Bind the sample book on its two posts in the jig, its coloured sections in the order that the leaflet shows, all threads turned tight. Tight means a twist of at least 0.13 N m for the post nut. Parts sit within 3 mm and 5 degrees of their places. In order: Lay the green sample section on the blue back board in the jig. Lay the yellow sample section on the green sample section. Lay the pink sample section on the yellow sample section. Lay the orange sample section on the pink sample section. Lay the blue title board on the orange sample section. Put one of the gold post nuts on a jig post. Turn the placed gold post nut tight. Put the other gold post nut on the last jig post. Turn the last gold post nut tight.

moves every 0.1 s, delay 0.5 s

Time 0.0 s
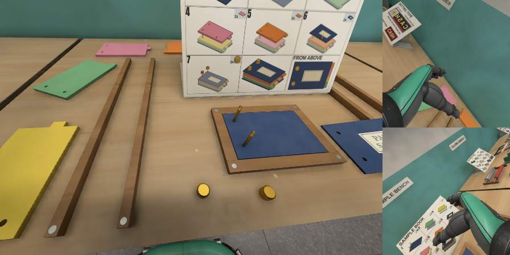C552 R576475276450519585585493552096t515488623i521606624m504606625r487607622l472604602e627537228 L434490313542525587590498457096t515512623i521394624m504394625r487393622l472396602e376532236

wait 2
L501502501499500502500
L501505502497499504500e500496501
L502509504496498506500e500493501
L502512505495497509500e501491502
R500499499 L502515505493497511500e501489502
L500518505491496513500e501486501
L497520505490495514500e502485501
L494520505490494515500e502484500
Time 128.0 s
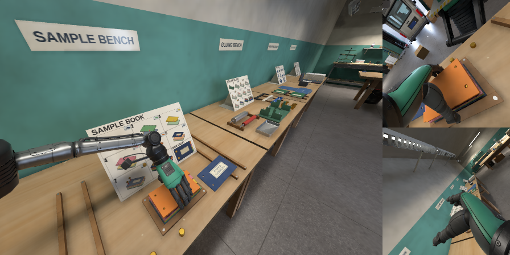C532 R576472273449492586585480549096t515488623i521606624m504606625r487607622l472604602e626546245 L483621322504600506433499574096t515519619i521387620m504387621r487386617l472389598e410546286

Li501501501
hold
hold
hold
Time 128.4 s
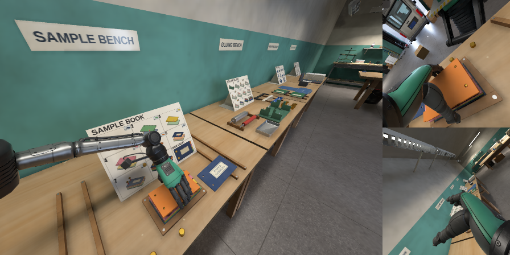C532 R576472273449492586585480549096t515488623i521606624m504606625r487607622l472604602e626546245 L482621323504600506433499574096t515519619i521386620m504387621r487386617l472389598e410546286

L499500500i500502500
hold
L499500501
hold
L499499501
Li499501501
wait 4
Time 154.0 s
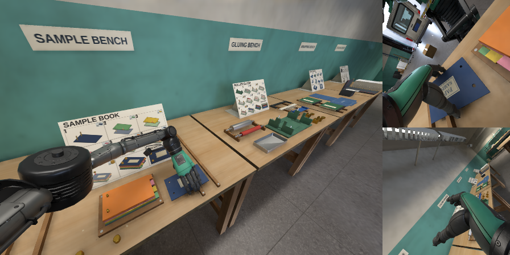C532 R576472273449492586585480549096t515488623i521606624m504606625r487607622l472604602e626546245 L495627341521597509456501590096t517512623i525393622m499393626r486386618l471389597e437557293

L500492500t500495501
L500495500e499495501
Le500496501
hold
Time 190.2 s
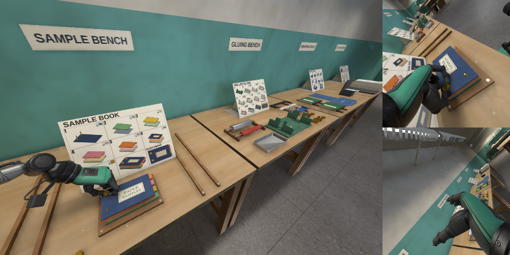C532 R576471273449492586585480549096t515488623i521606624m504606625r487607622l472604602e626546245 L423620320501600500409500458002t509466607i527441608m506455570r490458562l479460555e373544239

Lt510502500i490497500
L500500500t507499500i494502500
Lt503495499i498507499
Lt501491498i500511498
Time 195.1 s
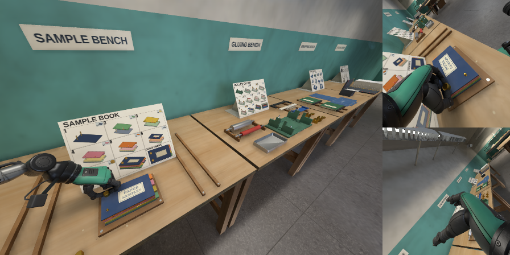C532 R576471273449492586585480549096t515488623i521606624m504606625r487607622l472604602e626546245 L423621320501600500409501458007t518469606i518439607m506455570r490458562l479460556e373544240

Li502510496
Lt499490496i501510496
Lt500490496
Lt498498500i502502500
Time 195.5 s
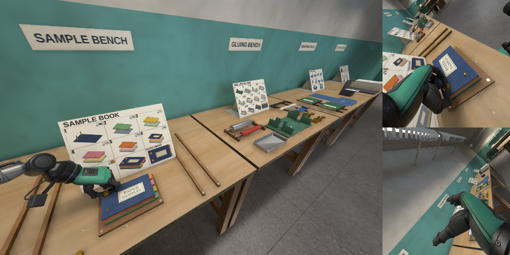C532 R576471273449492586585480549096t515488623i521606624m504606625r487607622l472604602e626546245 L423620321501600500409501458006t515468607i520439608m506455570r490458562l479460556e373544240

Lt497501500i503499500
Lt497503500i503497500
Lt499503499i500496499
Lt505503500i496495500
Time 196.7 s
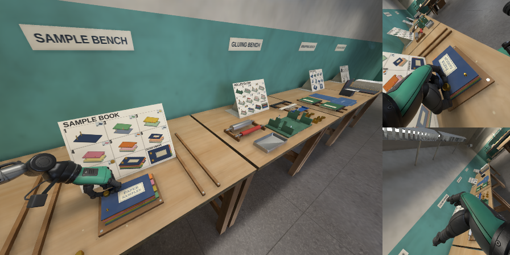C532 R576471273449492586585480549096t515488623i521606624m504606625r487607622l472604602e626546245 L423620321501600500409500458011t516471606i520435608m506455570r490458562l479460556e373544240

Lt498492497i503508496
Lt498491496i503509496
Lt497491496
Lt498490497i502510496
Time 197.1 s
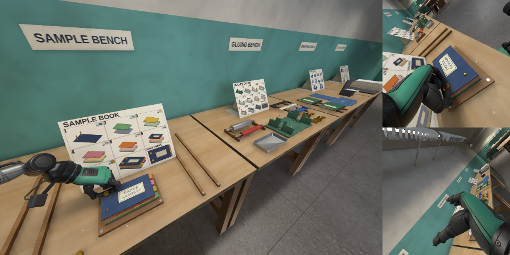C532 R576471273449492586585480549096t515488623i521606624m504606625r487607622l472604602e626546245 L423620321501600500409501458006t518469607i518439608m506455570r490458562l479460556e373544239

Lt499490497
Lt500490497i500510496
hold
Lt497500499i502500499
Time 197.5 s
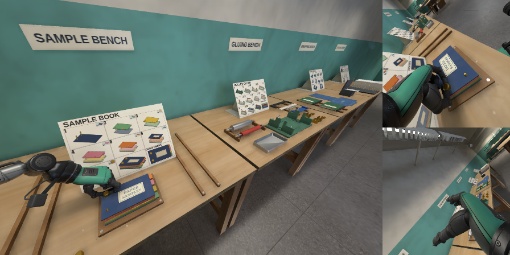C532 R576471273449492586585480549096t515488623i521606624m504606625r487607622l472604602e626546245 L423620321501600500409500458005t514468607i522439609m506455570r490458562l479460556e373544240

Lt496502499i503498499
Lt497503499i502497499
Lt502503500i498496500
Lt508504500i493495500
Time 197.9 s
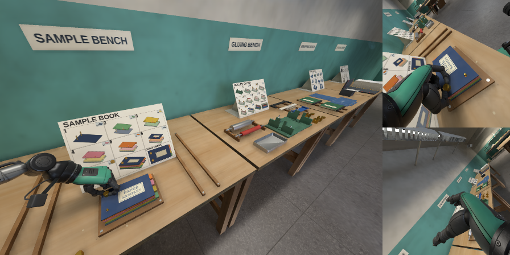C532 R576471273449492586585480549096t515488623i521606624m504606625r487607622l472604602e626546245 L423620321501600500409500458003t509466607i526441609m506455570r490458562l479460556e373544240

Lt512503500i490496500
Li492498500
Lt505498499i495503499
Lt502493499i499508498
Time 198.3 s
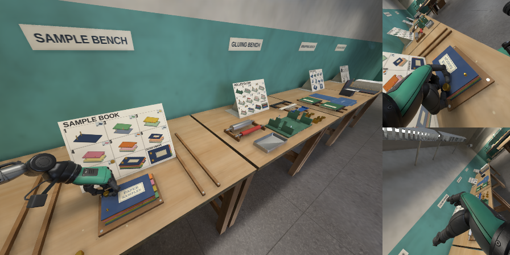C532 R576471273449492586585480549096t515488623i521606624m504606625r487607622l472604602e626546245 L423621320501600500409500458005t506468606i529439608m506455570r490458562l479460556e373544239

Lt501490498i501511497
Lt499491498
Li502508497
Lt498492497
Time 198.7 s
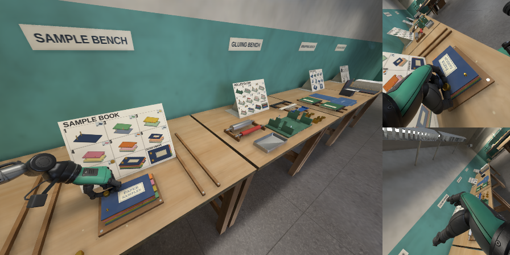C532 R576471273449492586585480549096t515488623i521606624m504606625r487607622l472604602e626546245 L423620321501600500409500458011t517471606i519435608m506455570r490458562l479460556e373544240

Lt498492496i503509496
Lt497491496i503509496
Li503509496
Lt498490497i502510496
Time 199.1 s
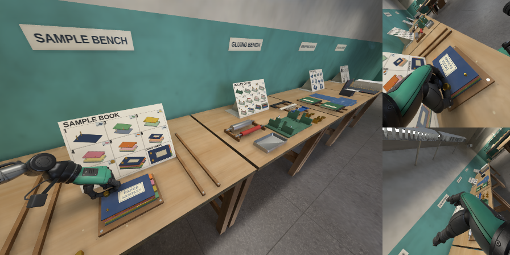C532 R576471273449492586585480549096t515488623i521606624m504606625r487607622l472604602e626546245 L423620321501600500409501458006t518468607i518439608m506455570r490458562l479460556e373544240

Lt499489497
Li499510496
Lt497499500i501501500
Lt497502500i503498500
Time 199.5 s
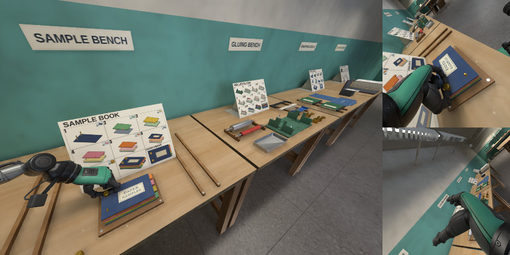C532 R576471273449492586585480549096t515488623i521606624m504606625r487607622l472604602e626546245 L423620321501600500409501458006t514468607i522439608m506455570r490458562l479460556e373544239

hold
Lt501503499i500496499
Lt506503499i495496499
Lt510503500i490495500
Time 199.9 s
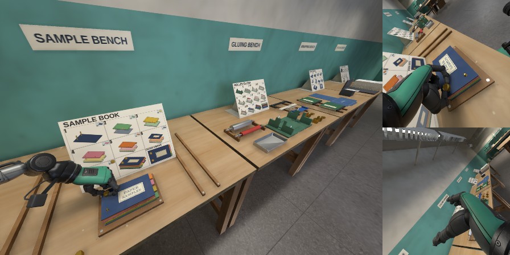C532 R576471273449492586585480549096t515488623i521606624m504606625r487607622l472604602e626546245 L423620321501600500409500458002t509466607i527441608m506455570r490458562l479460556e373544240

Lt510503500i490497500
Lt506500500i493501500
Lt503495499i498507499
Lt501491498i500511498
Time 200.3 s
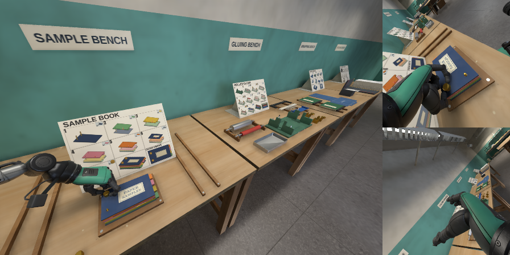C532 R576471273449492586585480549096t515488623i521606624m504606625r487607622l472604602e626546245 L423621320501600500409500458006t507468606i529438608m506455570r490458562l479460556e373544239

Lt499491498i501510497
Lt499492497
Lt498492497i502508496
Li503508496
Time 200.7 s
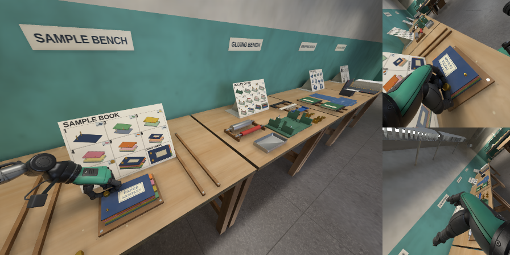C532 R576471273449492586585480549096t515488623i521606624m504606625r487607622l472604602e626546245 L423620321501600500409500458010t518471606i518436608m506455570r490458562l479460556e373544239

Lt498491497i504509496
Lt498491496
Lt498490497i502510496
Li501510496
Lt500490497
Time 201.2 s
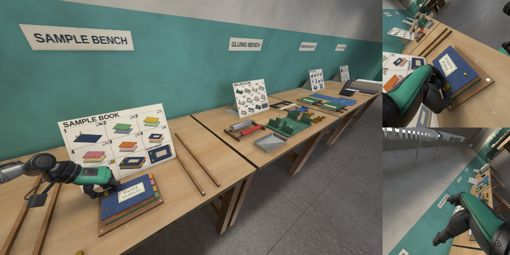C532 R576471273449492586585480549096t515488623i521606624m504606625r487607622l472604602e626546245 L423620321501600500409500458006t516468607i518439608m506455570r490458562l479460556e373544240

Lt498498499i502502499
Lt497501499i502499499
Lt496503499i503497499
Lt499503500i501497500
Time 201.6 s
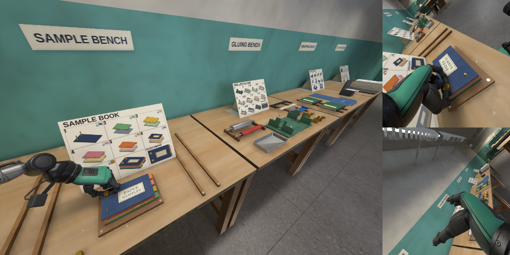C532 R576471273449492586585480549096t515488623i521606624m504606625r487607622l472604602e626546245 L423620321501600500409501458005t512467607i523440608m506455570r490458562l479460556e373544239

Lt504503500i497496500
Lt509503500i492496500
Lt511503500i490496500
Lt508501500i492499500
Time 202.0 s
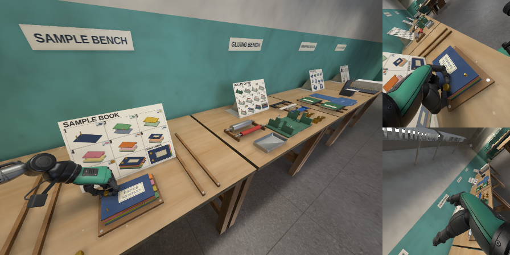C532 R576471273449492586585480549096t515488623i521606624m504606625r487607622l472604602e626546245 L423620320501600500409500458002t508466607i528441608m506455570r490458562l479460556e373544240

Lt505497499i496504499
Lt502493498i500509497
Lt501490498i501511497
Lt499492498
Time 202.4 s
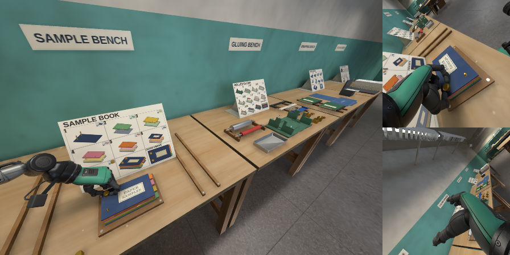C532 R576471273449492586585480549096t515488623i521606624m504606625r487607622l472604602e626546245 L423620320501600500409500458008t510469606i526436608m506455570r490458562l479460556e373544239

Lt498492497i502508497
Lt498492497
Lt497491496i503509496
Li503509496
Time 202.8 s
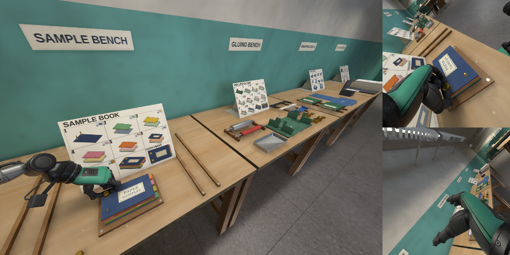C532 R576471273449492586585480549096t515488623i521606624m504606625r487607622l472604602e626546245 L423621321501600500409500458007t518469606i518438607m506455570r490458562l479460556e373544239

Lt498490496
Lt498490497i502510496
Lt499489497
Li499510496
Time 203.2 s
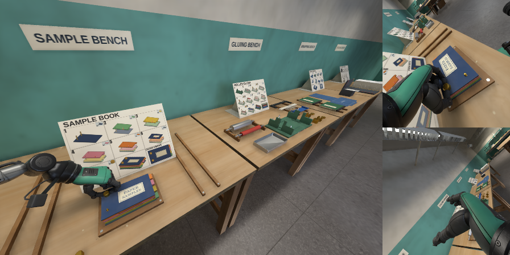C532 R576471273449492586585480549096t515488623i521606624m504606625r487607622l472604602e626546245 L423620321501600500409501458006t516468607i519439608m506455570r490458562l479460556e373544240

Lt498500500i502501500
Lt496502500i503498500
Lt498503499i503497499
Lt502503499i499496499
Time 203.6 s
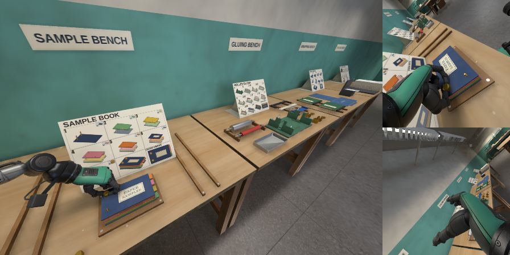C532 R576471273449492586585480549096t515488623i521606624m504606625r487607622l472604602e626546245 L423620321501600500409500458004t510467607i525440608m506455570r490458562l479460556e373544240

Lt507504500i493495500
Lt511503500i490496500
Lt510502500i491498500
L500500500t506499499i495503499
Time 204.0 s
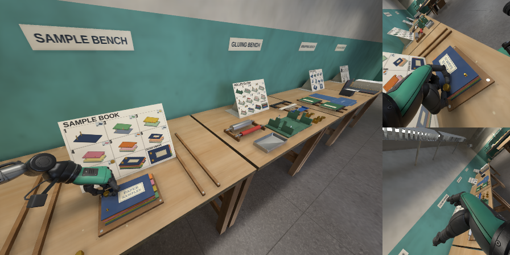C532 R576471273449492586585480549096t515488623i521606624m504606625r487607622l472604602e626546245 L423620321501600500409500458004t506467607i529440608m506455570r490458562l479460556e373544239

Lt502494498i498507498
Lt501491498i501511498
Lt499491498i502509497
hold
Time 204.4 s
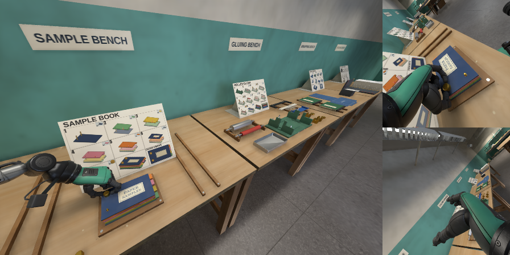C532 R576471273449492586585480549096t515488623i521606624m504606625r487607622l472604602e626546245 L423620321501600500409500458010t515471607i521435608m506455570r490458562l479460556e373544240

Lt498492497i502508496
Lt498492497
Lt497491496i502509496
Lt497490497i502509496
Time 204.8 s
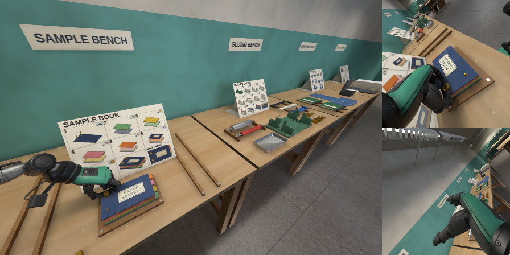C532 R576471273449492586585480549096t515488623i521606624m504606625r487607622l472604602e626546245 L423621321501600500409501458006t518469606i518439608m506455570r490458562l479460556e373544239

Li503510496
Lt499490497
Lt500490496i500510496
Lt497499500i501502500
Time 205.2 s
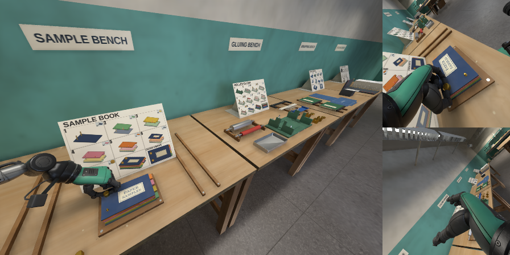C532 R576471273449492586585480549096t515488623i521606624m504606625r487607622l472604602e626546245 L423620321501600500409501458006t515468607i520439608m506455570r490458562l479460556e373544240

Lt497502500i503499500
Lt497503500i503497500
Lt500503499i501496499
Lt505503499i496496499
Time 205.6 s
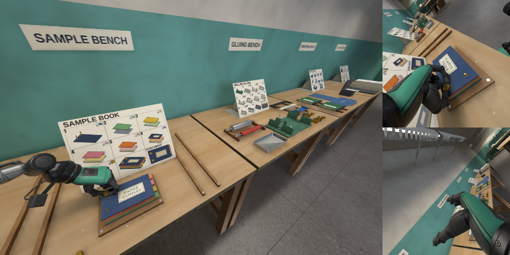C532 R576471273449492586585480549096t515488623i521606624m504606625r487607622l472604602e626546245 L423620321501600500409501458003t510466607i526441608m506455570r490458562l479460556e373544239

Lt510503500i491496500
Lt511503500i490497500
Lt507500500i492500500
Lt503496499i497505499
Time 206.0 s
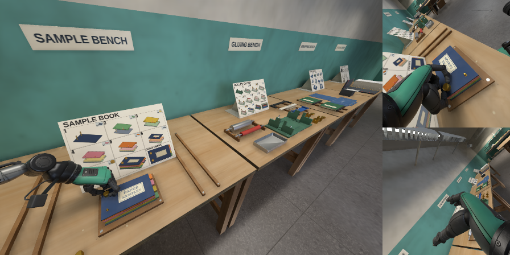C532 R576471273449492586585480549096t515488623i521606624m504606625r487607622l472604602e626546245 L423621321501600500409500458005t506468607i530439608m506455570r490458562l479460556e373544240

Lt501492498i500510498
Lt500491497i501510497
Lt499492498
Lt498492498i502508497
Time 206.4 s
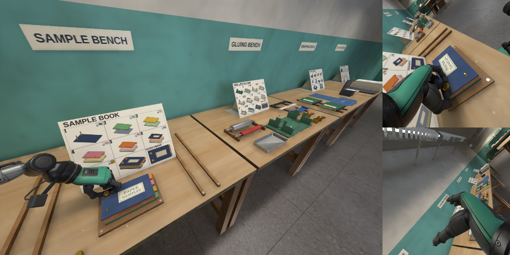C532 R576471273449492586585480549096t515488623i521606624m504606625r487607622l472604602e626546245 L423621321501600500409500458011t517471606i520435608m506455570r490458562l479460556e373544240

Lt498492497i503509496
Lt497491496
Li503509496
Lt498490496i503510496
Lt499490497
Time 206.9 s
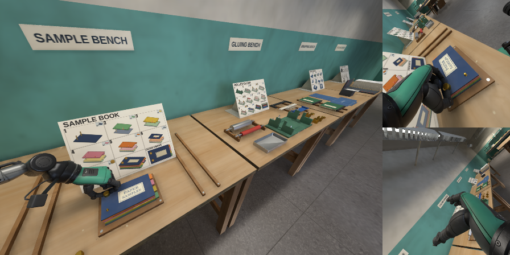C532 R576471273449492586585480549096t515488623i521606624m504606625r487607622l472604602e626546245 L423621321501600500409500458006t518468607i518439608m506455570r490458562l479460556e373544239

Lt499490497i500510496
Lt501490497
Lt497500500i502500500
Lt496503499i503498499
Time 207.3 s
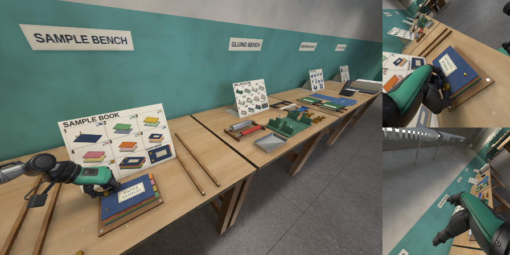C532 R576471273449492586585480549096t515488623i521606624m504606625r487607622l472604602e626546245 L423621320501600500409500458005t513468607i521439608m506455570r490458562l479460556e373544240

Lt498503499i502497499
Lt503504500i498496500
Lt509503500i493495500
Lt511503500i490496500
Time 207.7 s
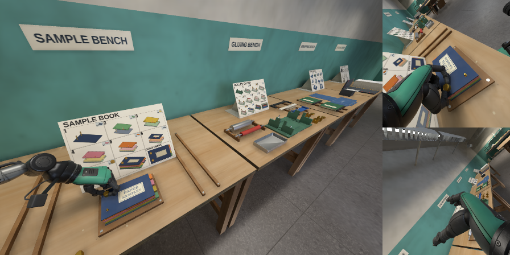C532 R576471273449492586585480549096t515488623i521606624m504606625r487607622l472604602e626546245 L423620321501600500409500458002t509466607i527441609m506455570r490458562l479460556e373544240

Lt509501500i491499500
Lt505498499i495503499
Lt502494499i499508498
Lt500491498i501510497
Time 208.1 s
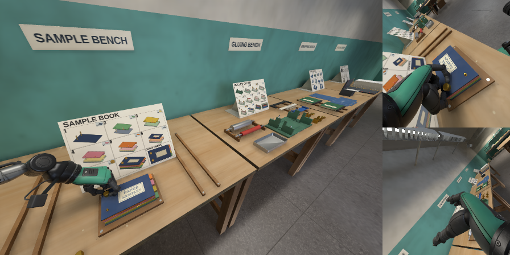C532 R576471273449492586585480549096t515488623i521606624m504606625r487607622l472604602e626546245 L423621320501600500409500458006t507468606i529439608m506455570r490458562l479460556e373544239

Lt499492498i502509497
Lt498492497
hold
Lt498492497i503509497
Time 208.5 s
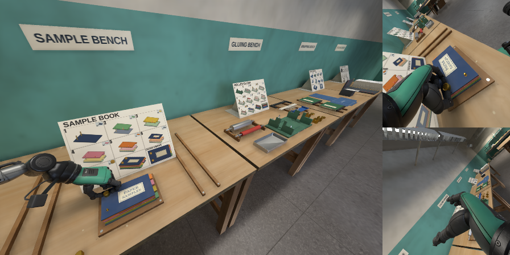C532 R576471273449492586585480549096t515488623i521606624m504606625r487607622l472604602e626546245 L423621321501600500409500458010t518470606i518436608m506455570r490458562l479460556e373544240

Lt498491497
Lt497490497i503509496
Li502510496
Lt499489496
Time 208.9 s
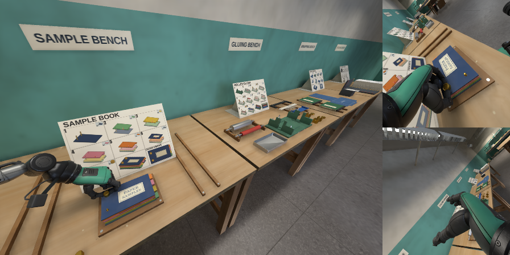C532 R576471273449492586585480549096t515488623i521606624m504606625r487607622l472604602e626546245 L423621321501600500409501458006t517468607i519439608m506455570r490458562l479460556e373544240

Li499510496
Lt497499499i501501499
Lt496502499i502498499
Li503497499
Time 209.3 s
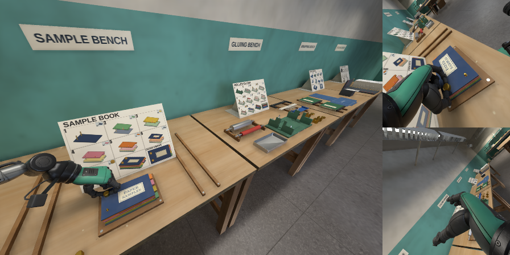C532 R576471273449492586585480549096t515488623i521606624m504606625r487607622l472604602e626546245 L423620321501600500409501458005t513468607i523439609m506455570r490458562l479460556e373544240

Lt501503500i500496500
Lt507503500i495496500
Lt511504500i490496500
Lt511503500i490497500
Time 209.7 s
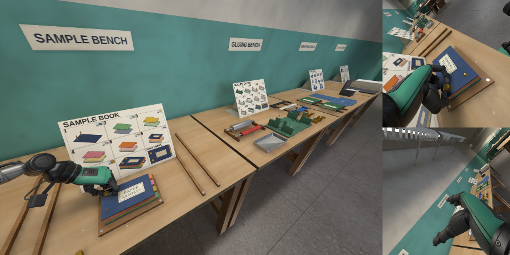C532 R576471273449492586585480549096t515488623i521606624m504606625r487607622l472604602e626546245 L423620320501600500409500458002t508466607i528442609m506455570r490458562l479460556e373544240

Lt506500500i493501500
Lt503495499i498507498
Lt501491498i501511497
Lt499491498i502510497
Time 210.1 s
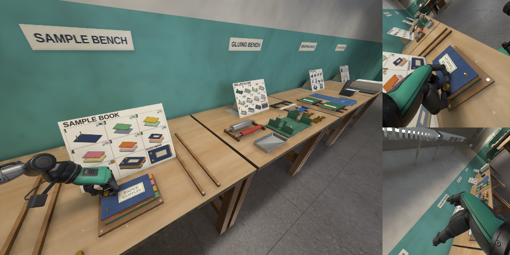C532 R576471273449492586585480549096t515488623i521606624m504606625r487607622l472604602e626546245 L423621320501600500409500458007t508469606i528437608m506455570r490458562l479460556e373544239

hold
Lt498492497
Lt498491496i502508496
Lt498491496i503509496
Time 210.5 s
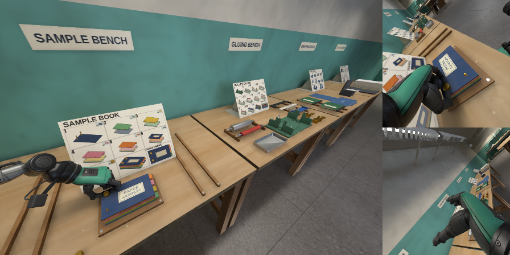C532 R576471273449492586585480549096t515488623i521606624m504606625r487607622l472604602e626546245 L423621321501600500409500458009t518470606i518437608m506455570r490458562l479460556e373544240

Lt498491497i503509496
Lt498490497i502510496
Lt499490497i501510496
Lt500490497
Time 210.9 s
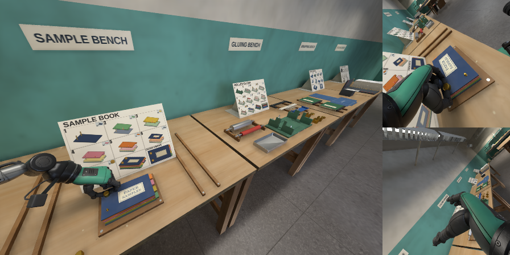C532 R576471273449492586585480549096t515488623i521606624m504606625r487607622l472604602e626546245 L423620321501600500409501458006t517468607i519439608m506455570r490458562l479460556e373544240

Lt497498499i502502499
Lt497501499i502500499
Lt496503500i503498500
Lt499503500i501497500
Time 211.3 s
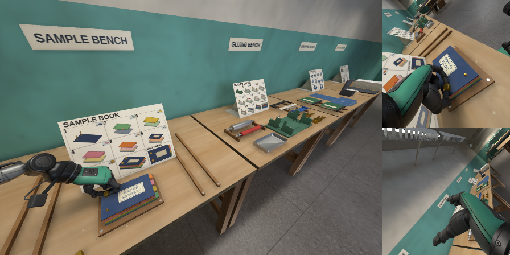C532 R576471273449492586585480549096t515488623i521606624m504606625r487607622l472604602e626546245 L423620321501600500409501458005t512467607i524440608m506455570r490458562l479460556e373544240

Lt504503500i497495500
Lt509503500i492495500
Lt511503500i490496500
Lt508501500i492500500
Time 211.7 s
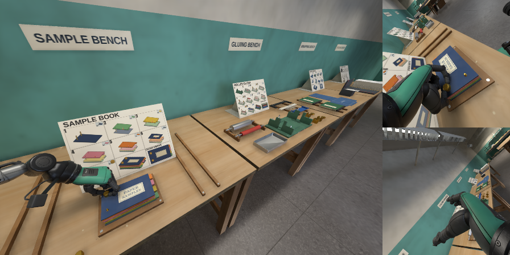C532 R576471273449492586585480549096t515488623i521606624m504606625r487607622l472604602e626546245 L423621320501600500409500458002t508466607i528441608m506455570r490458562l479460556e373544240

Lt504497499i496505499
Lt502493498i500509497
Lt501490497i501510497
Lt499492498i502509497
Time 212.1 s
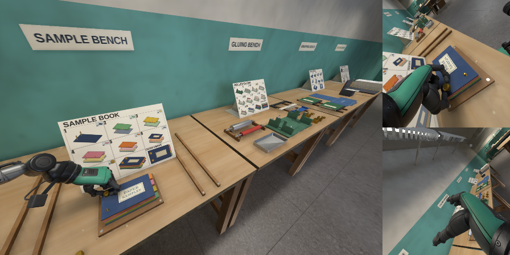C532 R576471273449492586585480549096t515488623i521606624m504606625r487607622l472604602e626546245 L423621320501600500409500458009t510469606i526436608m506455570r490458562l479460556e373544239

Lt498492497
hold
Lt497491496i502509496
Li503509496
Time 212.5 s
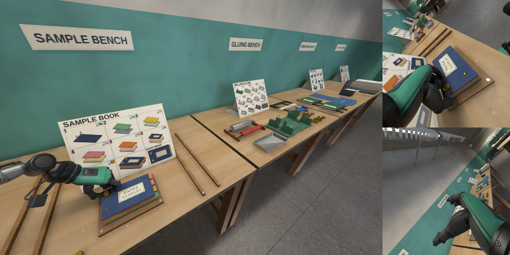C532 R576471273449492586585480549096t515488623i521606624m504606625r487607622l472604602e626546245 L423621321501600500409500458007t518469606i518438608m506455570r490458562l479460556e373544240

Lt497490497
Lt498490497i502510496
Lt499490497i500510496
Lt501490497
